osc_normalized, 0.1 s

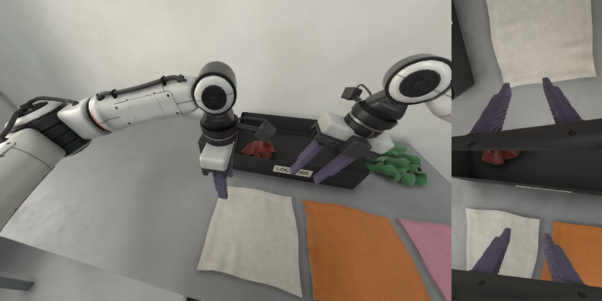R 430 -185 149, 6 24 -97, -14 -96 -25, 58. L 390 32 130, 3 -5 -100, -99 12 -4, 57. Base. Head 6 43. Camera 152 8 475, 73 7 -68, 10 -100 0

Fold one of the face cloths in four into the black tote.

[-0.053, 0.010, -0.023, -0.036, -0.018, 0.105, 0.10, -0.034, 0.001, -0.028, 0.011, 0.011, -0.003, 0.10, 0.000, 0.000, 0.000, 0.000, 0.000]
